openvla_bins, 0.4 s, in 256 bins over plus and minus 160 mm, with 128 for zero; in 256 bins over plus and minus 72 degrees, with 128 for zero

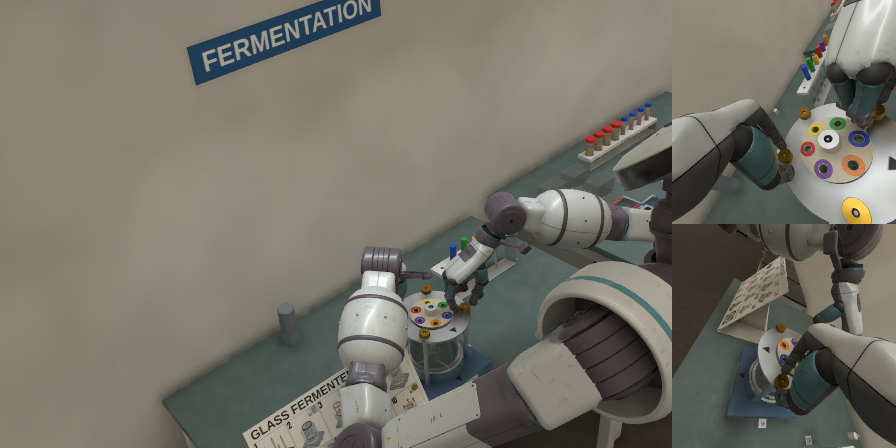R 321 197 1747, 11 82 56, -95 26 -19, 13, tips 19 35 152, 23 82 154, 9 54 83. L 156 207 1771, 12 82 55, -6 56 -83, 14, tips 20 -34 153, 23 -84 155, 9 -54 85. Base. Camera 1378, -12 -82 -55

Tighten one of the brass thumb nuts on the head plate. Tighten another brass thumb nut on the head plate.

128 130 129 121 79 95 30 129 129 128 128 127 129 127 128 135 128 127 126 121 79 95 26 129 125 129 128 132 128 127 127 134 128 128 128
